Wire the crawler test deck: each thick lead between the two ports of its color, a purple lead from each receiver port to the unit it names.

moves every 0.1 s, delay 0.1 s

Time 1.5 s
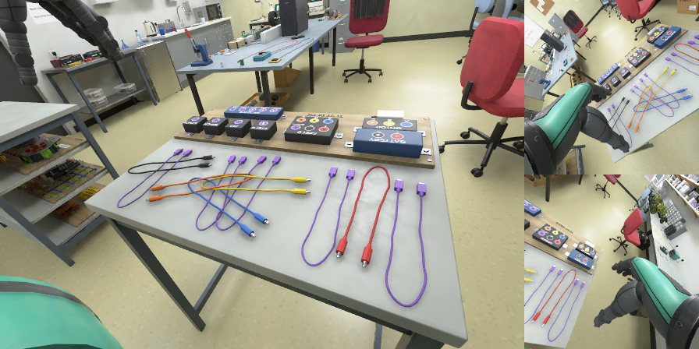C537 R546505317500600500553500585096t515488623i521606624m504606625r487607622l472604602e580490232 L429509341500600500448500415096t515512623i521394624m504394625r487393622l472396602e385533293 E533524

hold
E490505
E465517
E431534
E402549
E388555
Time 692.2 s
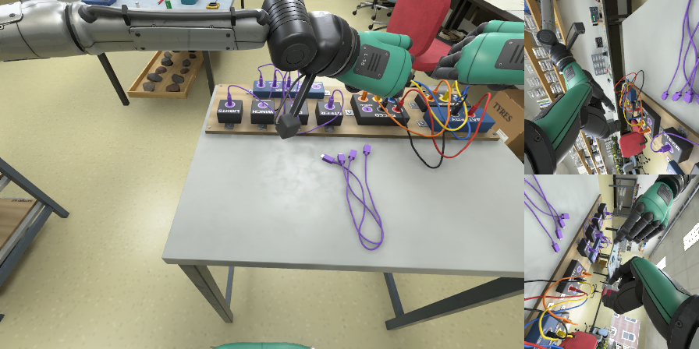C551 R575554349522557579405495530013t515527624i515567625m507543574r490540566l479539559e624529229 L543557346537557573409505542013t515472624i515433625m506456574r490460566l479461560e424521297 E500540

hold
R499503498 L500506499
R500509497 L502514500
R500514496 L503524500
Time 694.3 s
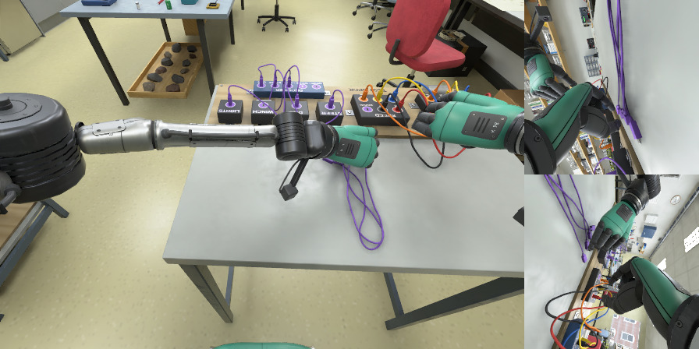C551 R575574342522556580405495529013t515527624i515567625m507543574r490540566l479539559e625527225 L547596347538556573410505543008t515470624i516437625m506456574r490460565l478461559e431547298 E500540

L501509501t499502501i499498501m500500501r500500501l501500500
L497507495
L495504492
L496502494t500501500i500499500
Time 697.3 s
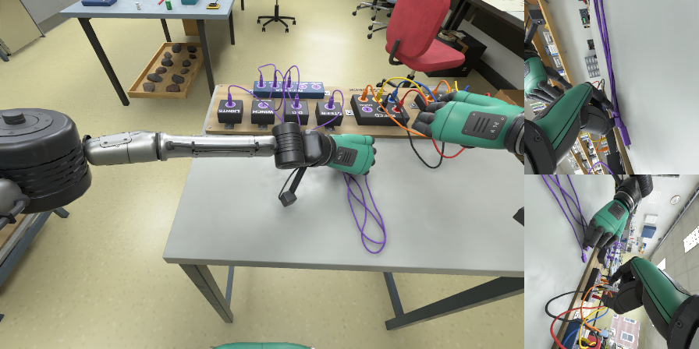C551 R575574343522556580405495529013t515527624i515567625m507543574r490540566l479539559e625527225 L547600347539555573410506544001t513464624i515440626m506456570r491460561l479460555e431551298 E500540

Lm500500497r500500497l500500498
hold
Lm500500497r499499498l500499498
hold
L499504501m500500497r500499499l500499499
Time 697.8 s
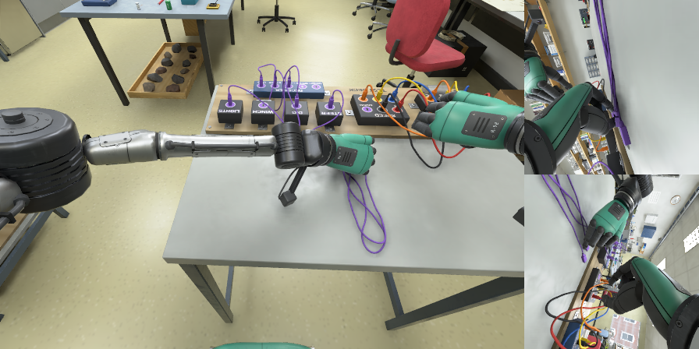C551 R575574343522556580405495529013t515527624i515567625m507543574r490540566l479539559e625527225 L547600347539556573410506544001t513464624i515440626m507456566r491460558l479460553e431550298 E500540

L499496501
L499487500m500499498r500499499l500500499
L495478500
R499499500 L488475499t502490497i502513496r499499499
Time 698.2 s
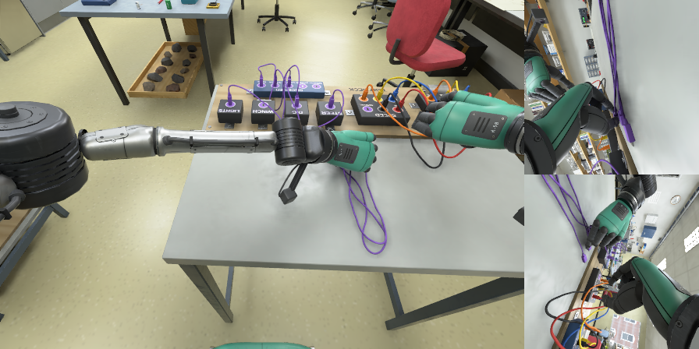C551 R575574342522556580405495529013t515527624i515567625m507543574r490540566l479539559e624526224 L547597346538556573410505543001t514465624i516441626m507455563r490459557l478458551e430549298 E500540

R494501503 L476481500t501493498i501509497r500498499
R486503508 L467488501i501509498m500500501r500499500l500500501
R476507514 L465495502t501491497m500501502r500500501
R470511517500499500500 L470497501t501490497i502511497m500500501
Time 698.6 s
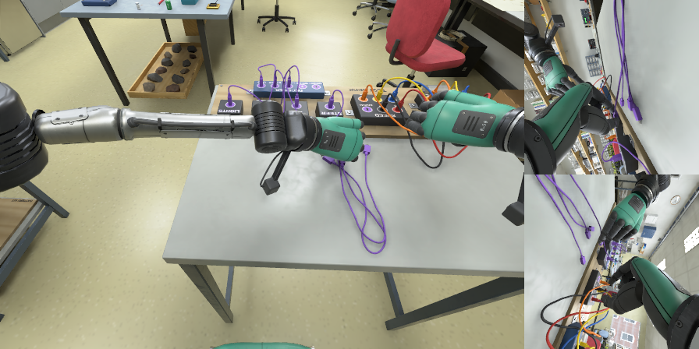C551 R571575345521556580405495529013t515527624i515567625m507543574r490540566l479539559e625529227 L537590347538556574410505543002t514466624i516441626m507455563r490457556l478459551e422542298 E500540

R467521517500498500500 L478499501t501491498i502510497l501500500
R469531515 L485499500t501492498i501509497
R477537509500498500500 Li501509497m500500501l501500500
R486535503 L498500500i501508497
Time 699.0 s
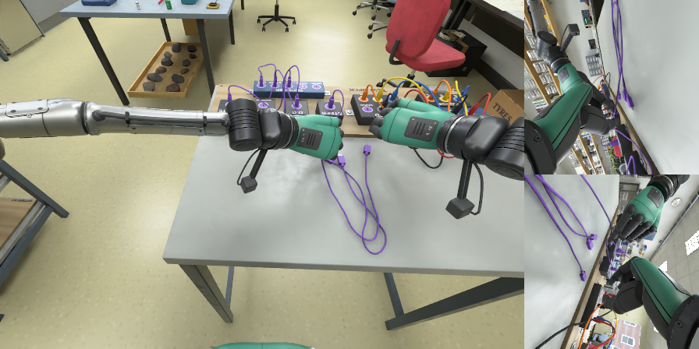C551 R559585351520557580404495527013t515527624i515567625m507543574r490540566l479539559e624539240 L529590347538556573410505543003t513466625i516442626m507455564r490458557l478458552e415537295 E500540

R493528500 Lr500500501l500500501
R496519499 L500499500
R498509500
R499503500
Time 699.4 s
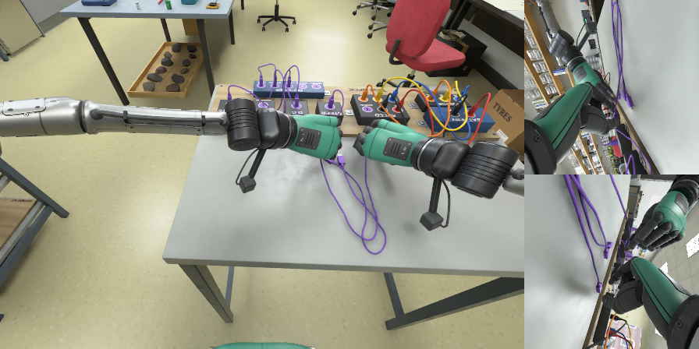C551 R556595351519556580404495526013t515527624i515567625m507543574r490540566l479539559e622545244 L529590347538556573410505543002t513466625i516441626m507455565r490458558l478459553e414537295 E500540

hold
hold
hold
R500503500500503500500
R500507501500505501500t500504499i500495499m500500499r500500499l500500499
